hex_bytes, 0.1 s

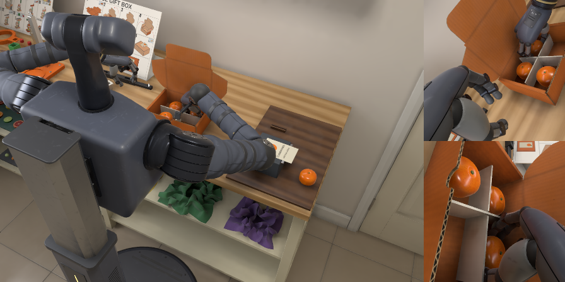R -43 979 1157, 30 92 25, -65 0 76, 47, tips 14 15 124, 24 76 125, 6 78 125, -11 43 56, -22 42 51. L -298 842 1170, 12 99 7, -87 14 -47, 31, tips 15 -24 124, 24 -70 125, 7 -70 125, -10 -40 66, -21 -39 60. Base. Camera 1815, 1 70 71, 100 -2 0

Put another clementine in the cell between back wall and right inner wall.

7F97FD805800800800A9C8027BF80280581D7FB7FF81A802800800800800800800800800800800800800AEC800800800800800800800800800800800800800800800800800800
